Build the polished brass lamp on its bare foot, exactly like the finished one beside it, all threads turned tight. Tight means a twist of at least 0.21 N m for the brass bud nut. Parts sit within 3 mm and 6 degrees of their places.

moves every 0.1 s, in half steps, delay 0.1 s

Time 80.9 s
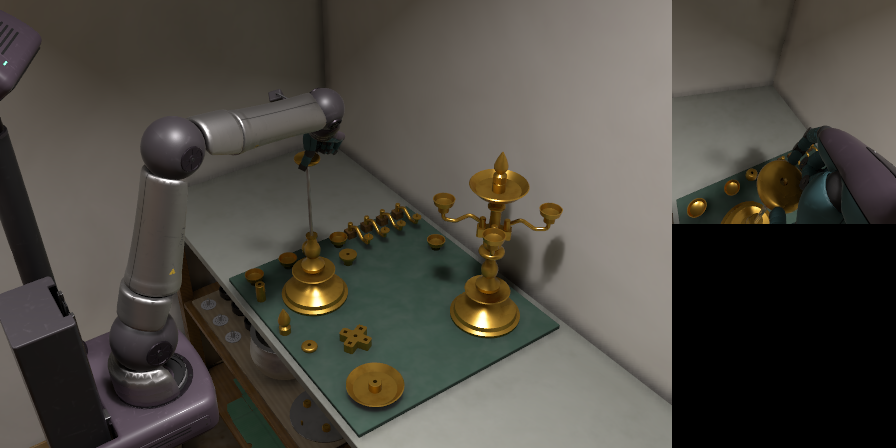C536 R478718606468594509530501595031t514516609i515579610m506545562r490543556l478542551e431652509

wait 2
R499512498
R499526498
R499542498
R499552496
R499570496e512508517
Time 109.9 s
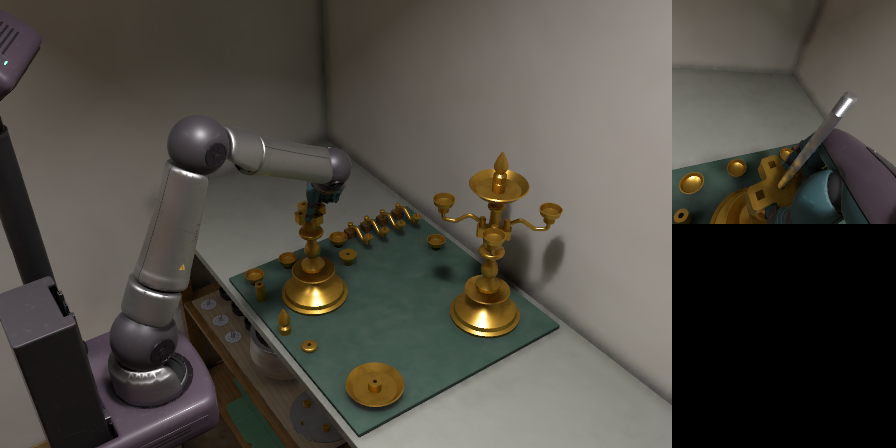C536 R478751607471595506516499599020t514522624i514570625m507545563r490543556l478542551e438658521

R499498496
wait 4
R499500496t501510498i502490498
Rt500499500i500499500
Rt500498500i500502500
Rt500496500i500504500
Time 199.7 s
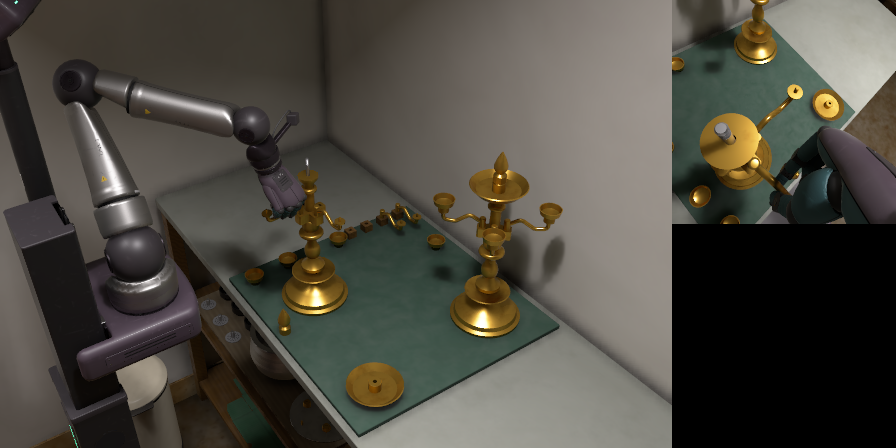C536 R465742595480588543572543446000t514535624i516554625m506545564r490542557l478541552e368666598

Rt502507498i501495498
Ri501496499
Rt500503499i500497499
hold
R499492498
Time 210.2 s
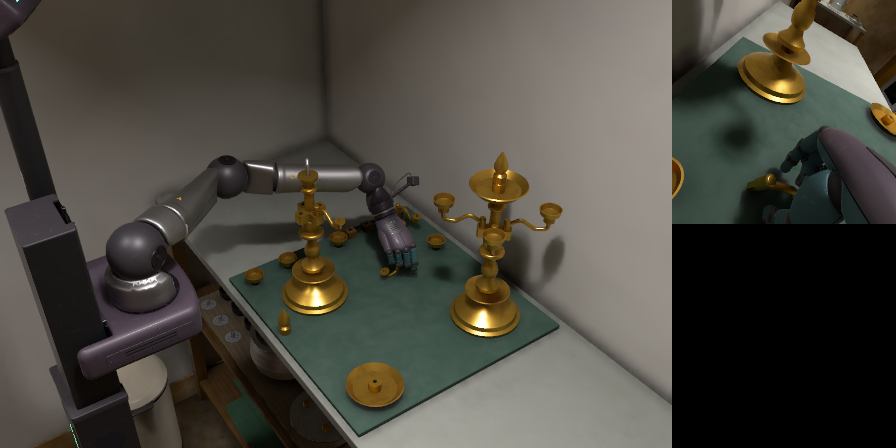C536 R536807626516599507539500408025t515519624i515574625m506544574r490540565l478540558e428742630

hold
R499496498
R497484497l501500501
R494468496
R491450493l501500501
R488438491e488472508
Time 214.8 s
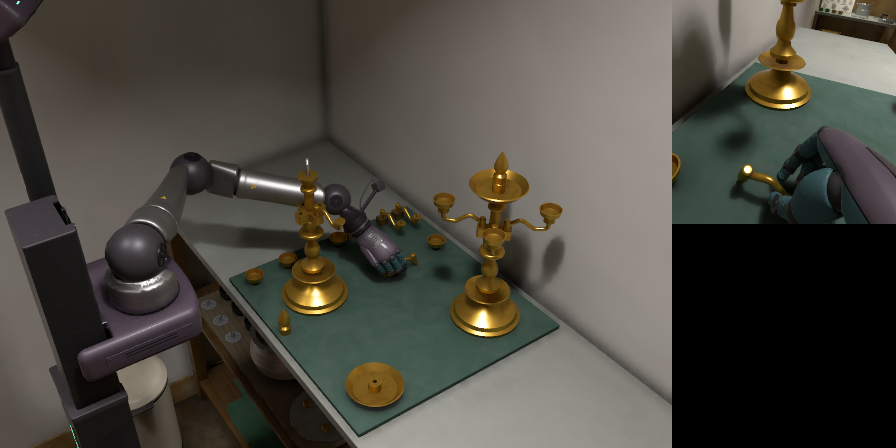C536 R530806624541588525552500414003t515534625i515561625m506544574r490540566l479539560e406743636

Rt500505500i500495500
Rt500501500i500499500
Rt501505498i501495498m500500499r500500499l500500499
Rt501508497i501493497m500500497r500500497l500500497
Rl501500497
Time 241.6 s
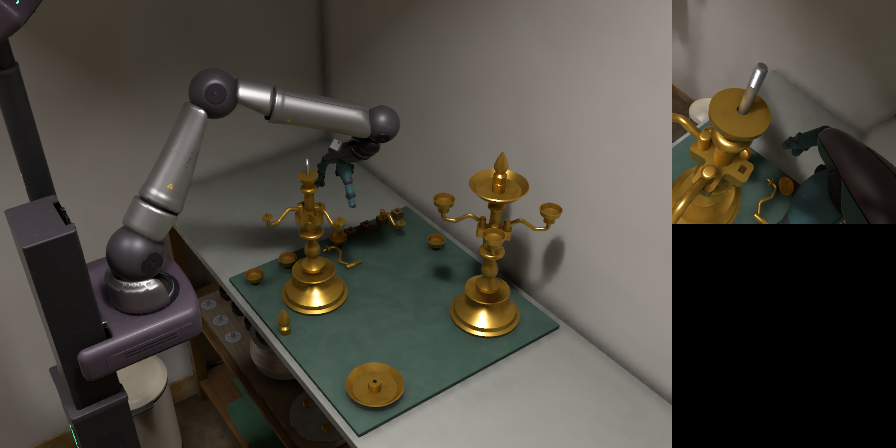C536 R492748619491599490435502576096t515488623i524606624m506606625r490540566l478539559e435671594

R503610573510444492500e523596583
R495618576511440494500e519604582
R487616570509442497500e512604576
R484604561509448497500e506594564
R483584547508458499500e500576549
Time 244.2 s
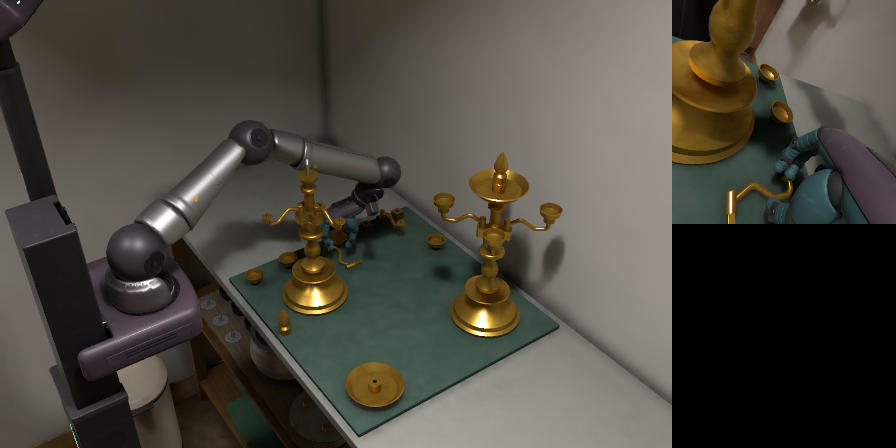C536 R493801640500600500400500507026t515528624i523568625m506569625r490540565l478539559e446712616

R499500496t501511497i499495498m500496498r500500499l501500499
R499514496t500503499i500497499m500497499r500499500l501500500
R499528496t500509498i500494499m500494498r500500498l500501498
R499538496t501511497i499494499m500493498r500500497l500500497
R499540496t501510497i499495499m500495498l501500497
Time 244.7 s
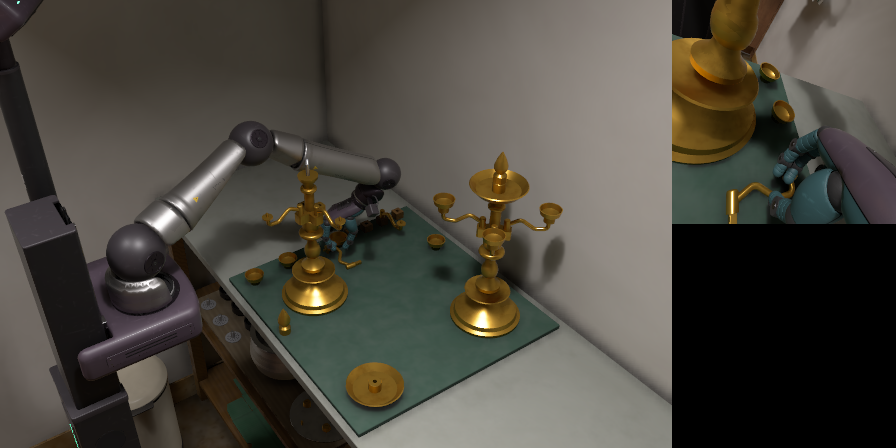C536 R493802639500600500400500507014t516534622i523562624m506563624r490540565l479539558e447713616

R499536496t499490503i501505502m500505502r500500502l500500502
R499530496i501507502r500500502
Rr500500502
R499508498r500500501
Rt500499500
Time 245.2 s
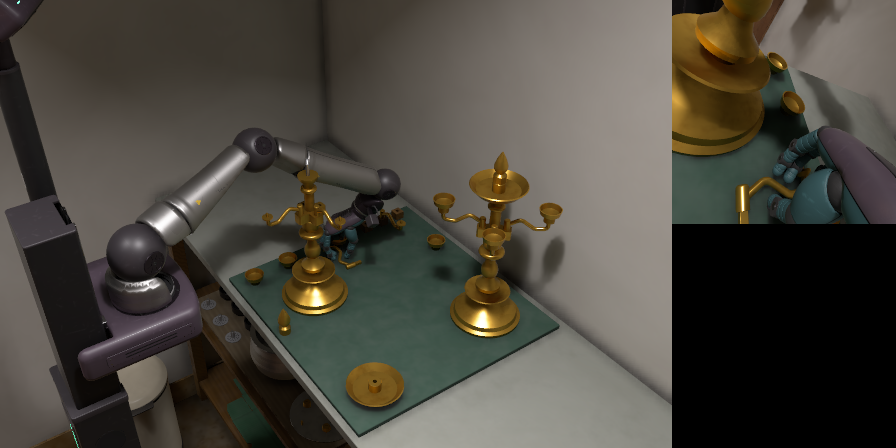C536 R493809639500600500400500507020t515529624i524565625m506565625r490540565l478539559e448717616

hold
hold
hold
Rt500505500i500495500m500495500
hold
Ri500495500m500495500
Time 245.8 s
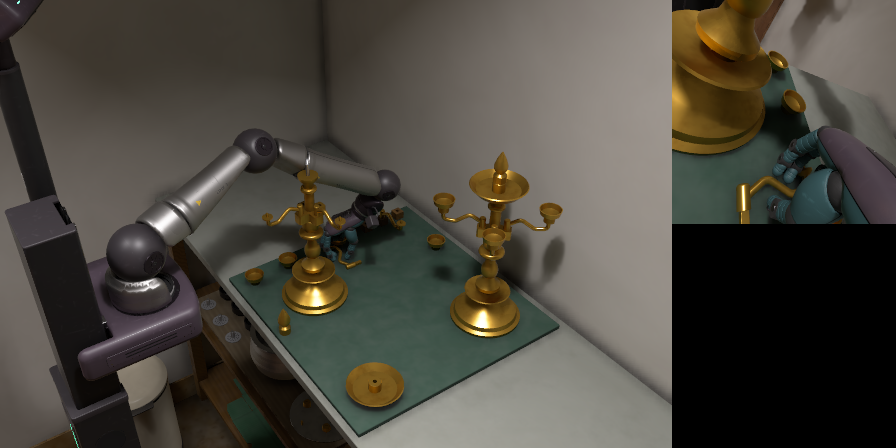C536 R493810639500600500400500507017t515531624i524563625m506563625r490540566l478539559e448717616

Rt500504500i500495500m500495500
Rt500504500i500495500m500495500
Rt500504500i500495500m500495500
Rt499500500i500494500m500499500
Rt500503499i500498499m500498499
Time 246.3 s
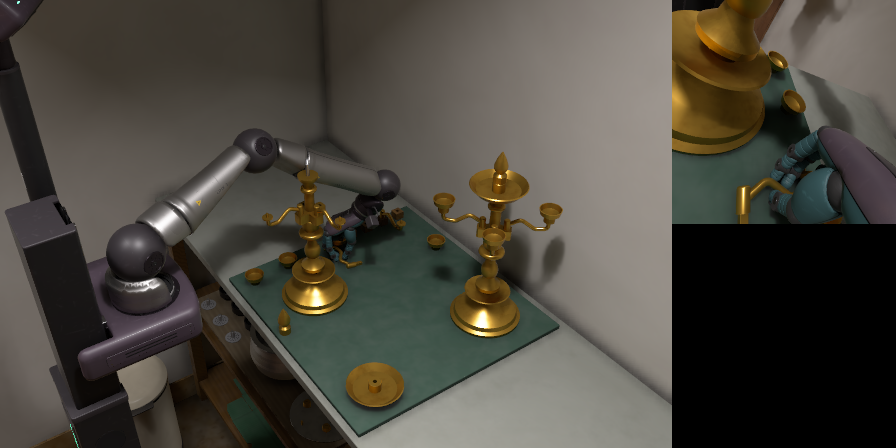C536 R493810639500600500400500507006t515535625i524556626m506557626r490540566l478539559e448717616

Rt501508497i499497498m500496498r500500498l501500499
Rt502512496i499497498m500496498r500500497l501500497
hold
Rt501510497i499495498m499495497r500500497l501500497
Rr500500497
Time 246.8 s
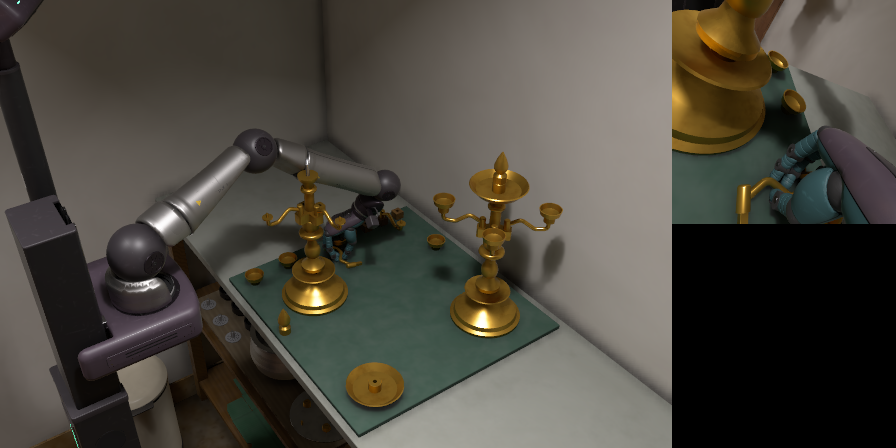C536 R493810639500600500400500507005t515536624i524556625m507556625r490540563l479539556e448717616

Rm499495498l500500498
Rr500500497l500500498
hold
Rr500501497l500501498
R498492494
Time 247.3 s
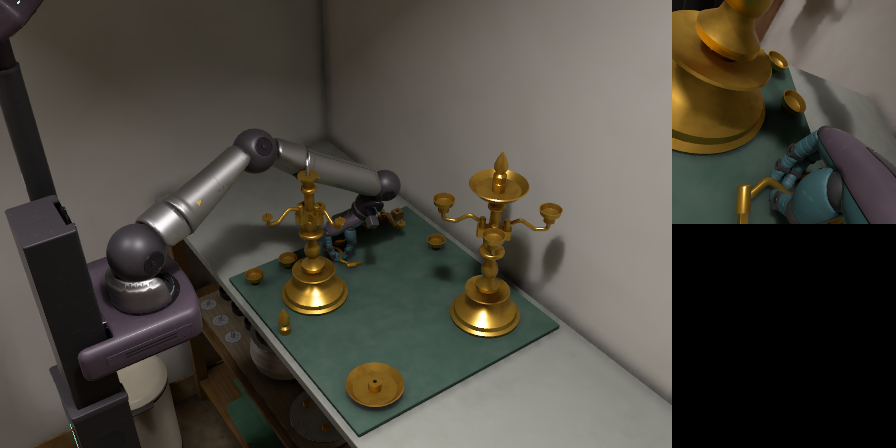C536 R493810639500600500400500507005t515536624i524556625m506556625r491540559l479540553e448717616

R499484490
R498476484r499501499l500501499
R498472482
R497468480
R497468480r500502499l500501499
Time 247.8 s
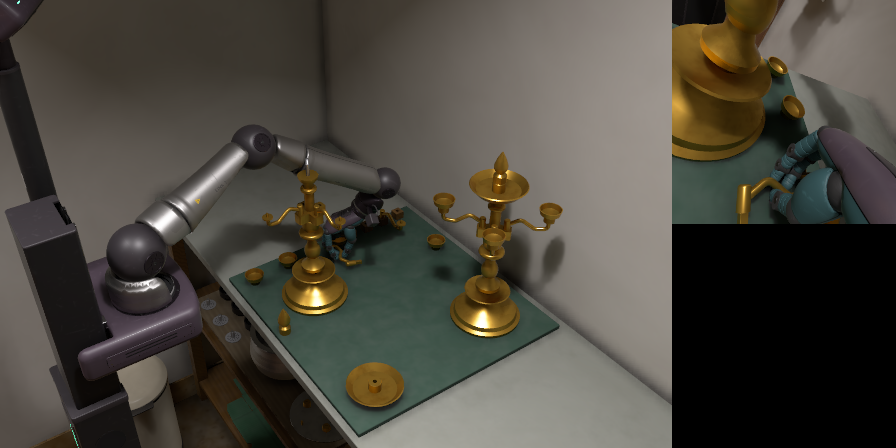C536 R493807638500600500400500507005t515536624i524556625m506556625r490541557l478541552e447714616

R498460475501502502500
R496446472499502503500e503450478
R492426473496508506500e509436465
R488404483489514510500e508436463
R482384502479524518500e513448459
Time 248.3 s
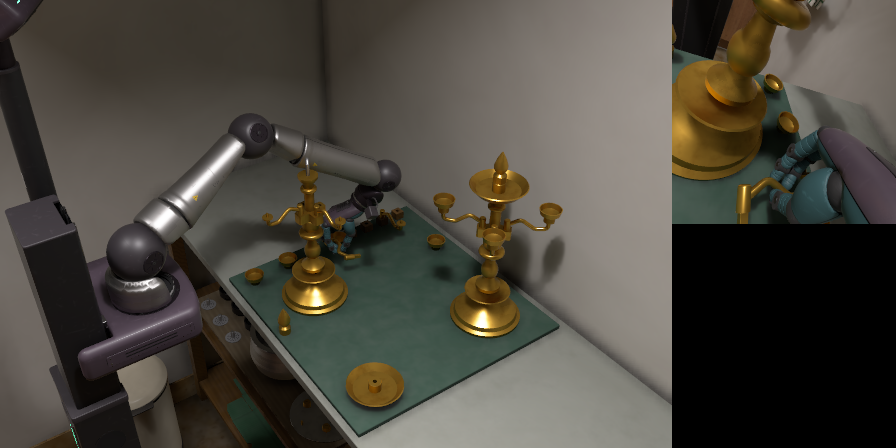C536 R492797633498600499400499510005t515536624i524556625m506556625r490543556l478542551e447706613

R479368524471534525500
R477366536468538530500
R479378535473536531500e527494469
R478394533477532530500e536496459
R482404528480530528500e554494436
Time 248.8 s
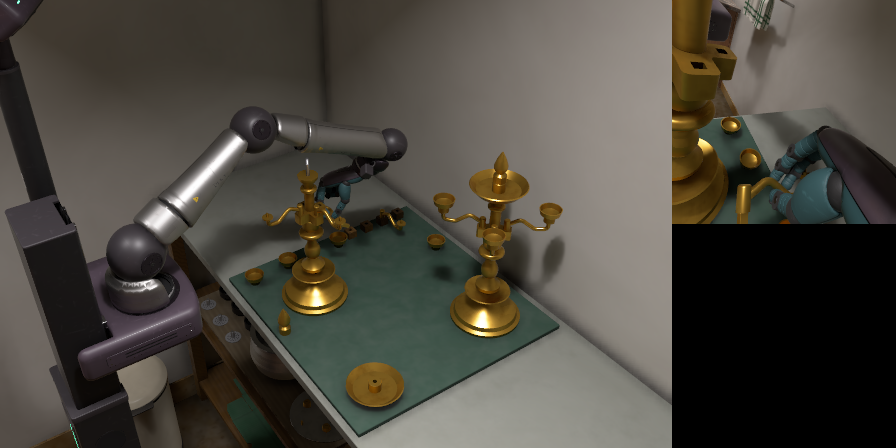C536 R488773638480597484406486532005t515536624i524556625m506556625r490543556l478542551e450699607

R485408524483532529500e565496415
R488408521483534529500e570502405
R492404518486538533500e563508410
R491402516487542534500e546504426
R493404509490546538500
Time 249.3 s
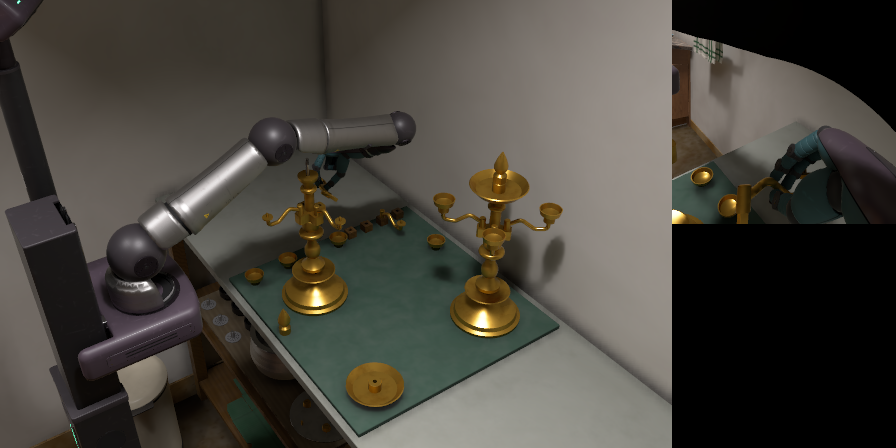C536 R484755643457588480420473554004t515536624i524555625m506556625r490543556l478542551e461698592

R495408504493548539500
R497416499495550540500
R500426494499552539500
R502432489502552535500
R504438486503552533500
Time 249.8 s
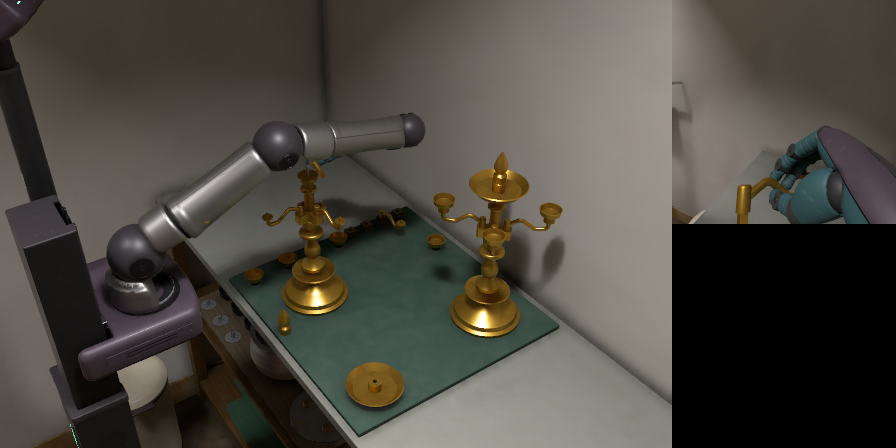C536 R483738644431572495451459577004t515536624i524555625m506556625r490543556l478542551e464693579

R506444481507552531500
R507450478511552530500
R508456474515552529500
R509460471516550528500
R511466471518548527500
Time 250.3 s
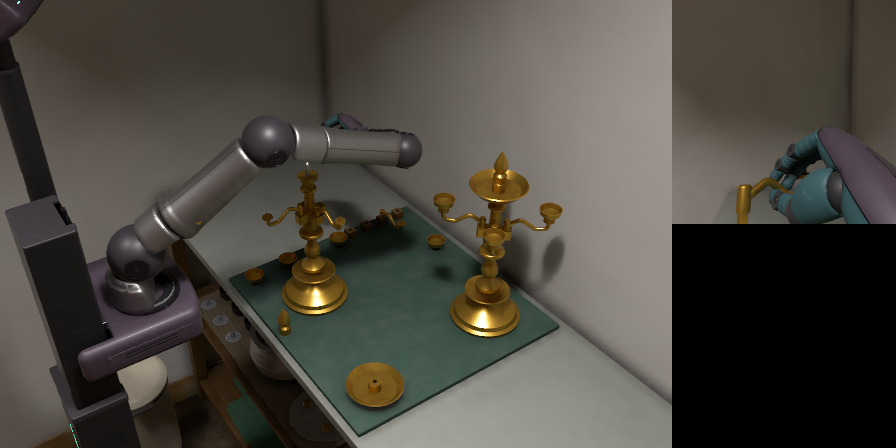C536 R484727642421556525490448585004t515536624i524555625m506556625r490543556l478542551e461682565

R514472467522546526500
R515480465525542523500e486478448
R518490462529540522500e493488451
R521500458531534521500
R524512455534530518500
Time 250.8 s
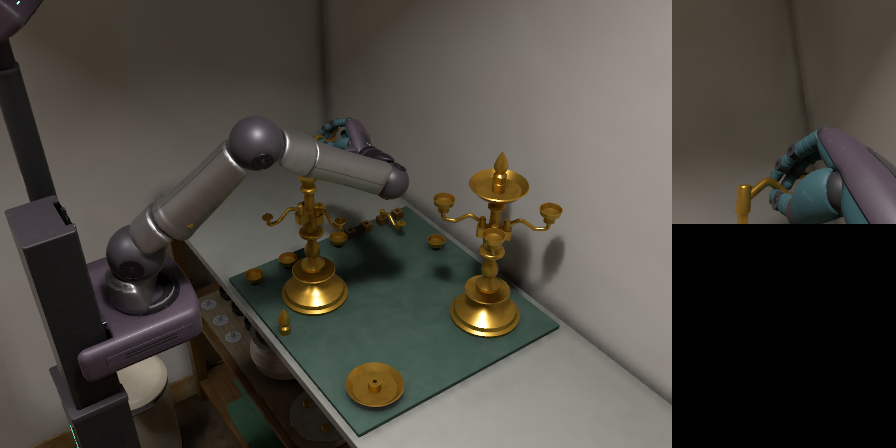C536 R487722637425536556524436573004t515536624i524555625m506556625r490543556l478542551e458676552

R531526449538524516500
R534540446541520513500
R537548442541514509500
R535552443540512505500
R525552444535508502500
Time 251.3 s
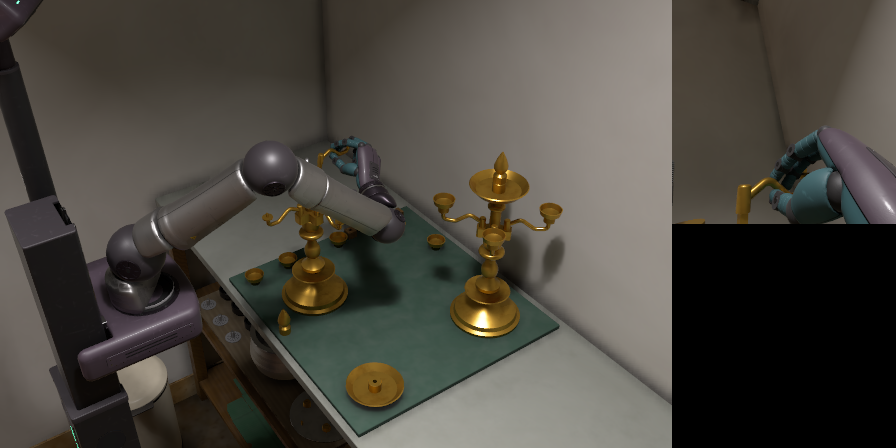C536 R494727628432512573540423550004t515536624i524555625m506556625r490543556l478542551e464684544

R508552446528506501500
R491548452519504500500e526560459
R480540461e515542459
R478528474506500500500
hold
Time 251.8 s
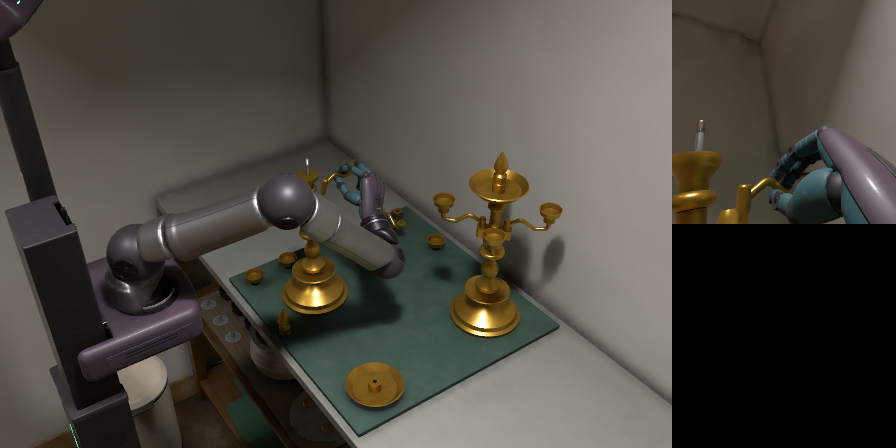C536 R495736618435500576542417536004t515536624i524555625m506556625r490543556l478542551e471697536

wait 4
R497498499
hold
R496498499
hold
hold
hold
R498492501
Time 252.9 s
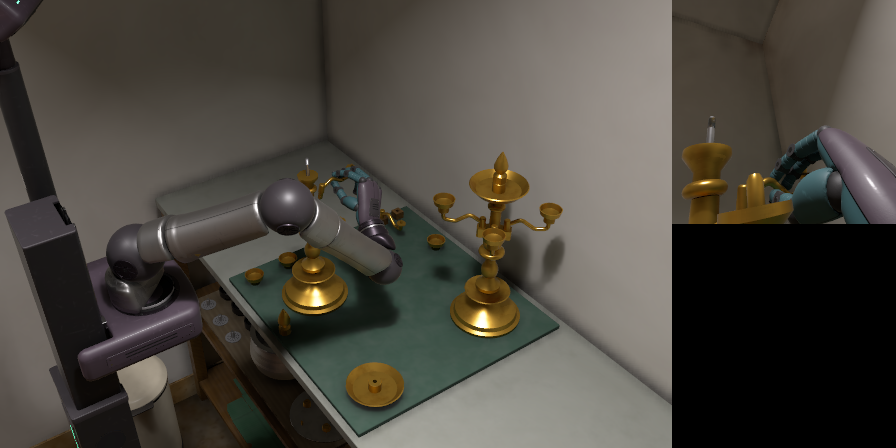C536 R494738617435499576542417535004t515536624i524555625m506556625r490543556l478542551e471698534

R498486501
R498482501
R497480499
hold
R497490499
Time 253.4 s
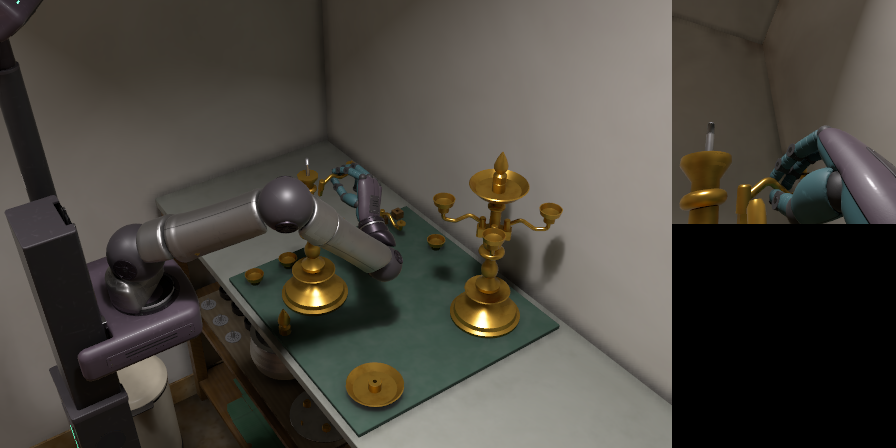C536 R494735618435499576542417536004t515536624i524555625m506556625r490543556l478542551e470697534

hold
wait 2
R496502499499502496500
R495506498497502492500
R492512496493504487500
R492514494493504486500
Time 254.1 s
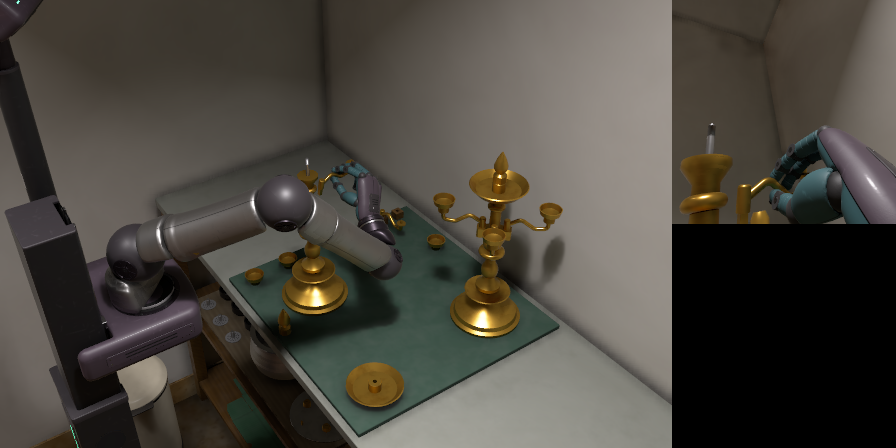C536 R493735617436501576541416536004t515536624i524555625m506556625r490543556l478542551e470696534

R492514494493504486500
R492512494495504487500
R494508496
R495504498
Rt500510497m500496498
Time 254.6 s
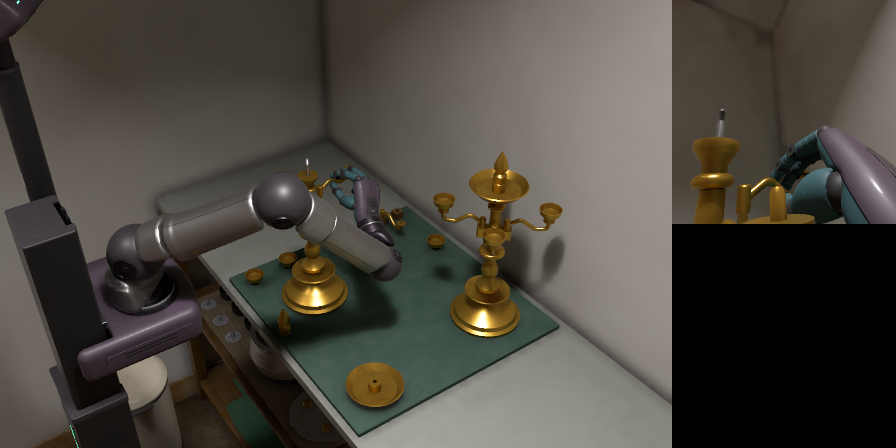C536 R493738617438509578535414538004t515536624i524555625m506556625r490543556l478542551e469694534

hold
hold
R496502499497502499500
R495504498495504498500
R495508498
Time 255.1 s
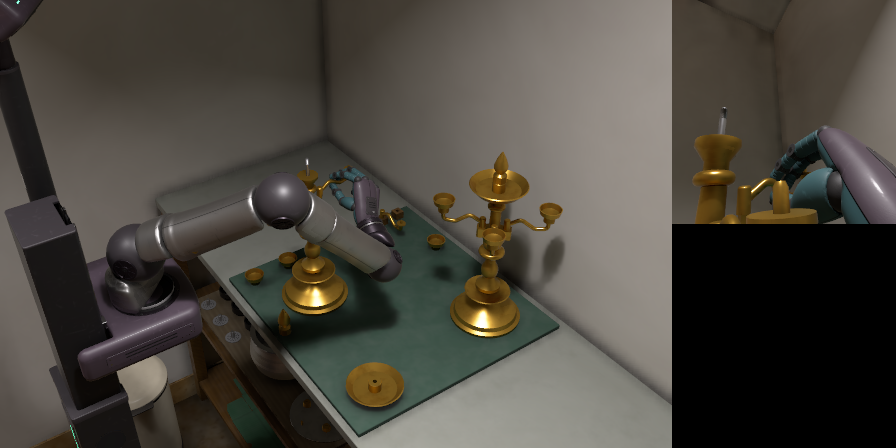C536 R492739617438510578535414538005t514536624i524555625m506556625r490543556l478542551e469694534

R497508497497502497500
R497510499
R498510501
R498508501
hold
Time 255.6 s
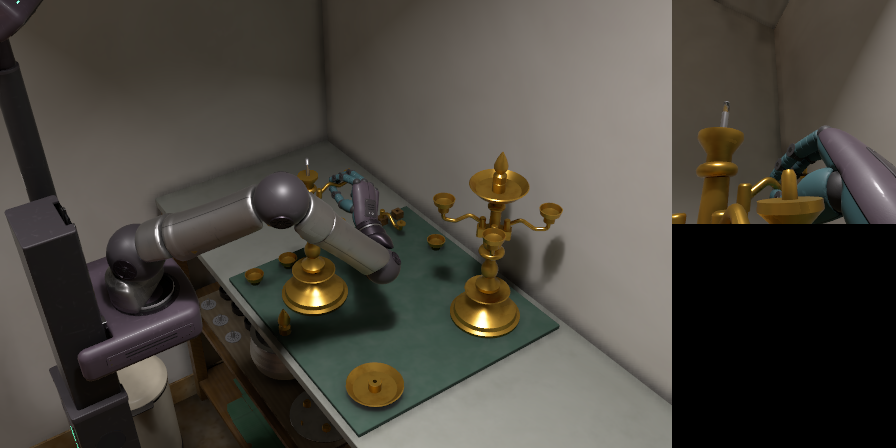C536 R492741616440512579534415539004t515536624i524556625m506556625r490543556l478542551e469694533

hold
hold
hold
R497492499
R497486499
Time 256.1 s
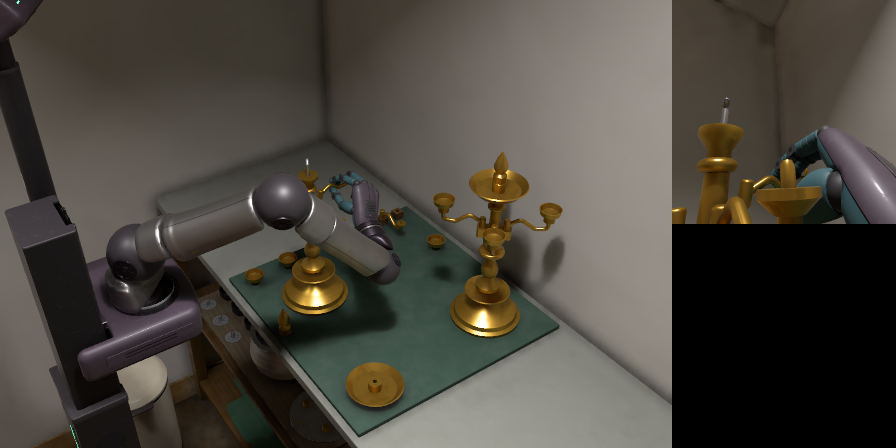C536 R492741616440513579534415540004t515537624i524556625m506556625r490543556l478542551e469695533

R499480496
R501480496
R501484496
hold
hold
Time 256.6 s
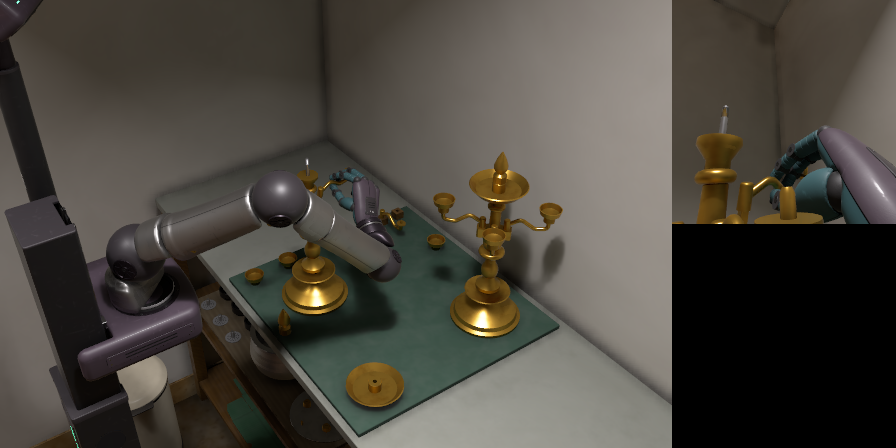C536 R493739616440513579534415540004t515537624i524555625m506556625r490543556l478542551e468693533

hold
hold
R496498499497502497500
R496500499494506494500
R494500500490508489500
R492500501488510485500
